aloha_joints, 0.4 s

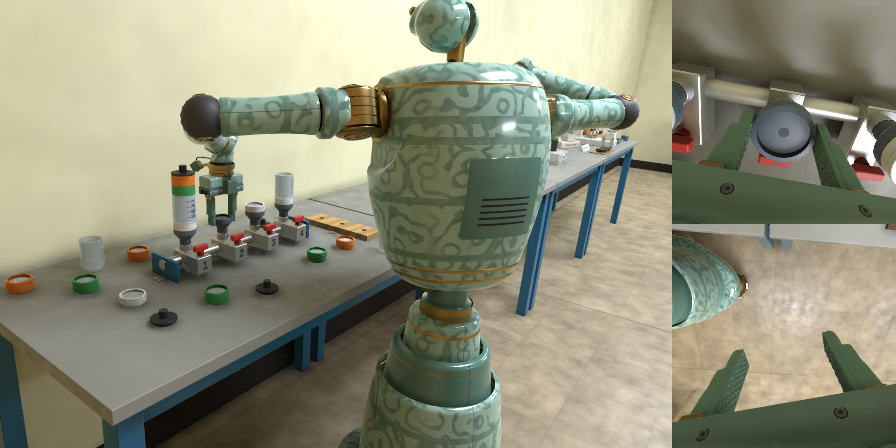R joints 99 93 -70 131 -126 134 123, 318 -400 318, 0 0 -100, 74 -68 0, 73. L joints 76 85 -86 107 -123 87 25, 392 469 115, -1 0 -100, 46 -89 0, 55. Torso joints 294. Base. Camera -957 713 542, 88 -38 -30, -38 -92 5
[1.326, 1.482, -1.496, 1.868, -2.145, 1.517, 0.445, 0.50, 1.734, 1.620, -1.217, 2.284, -2.194, 2.335, 2.145, 0.66, 0.294, 0.000, 0.000, 0.000]

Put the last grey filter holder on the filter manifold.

[1.314, 1.484, -1.486, 1.867, -2.140, 1.506, -0.422, 0.45, 1.734, 1.619, -1.217, 2.284, -2.194, 2.336, 2.146, 0.66, 0.294, 0.000, 0.000, 0.000]
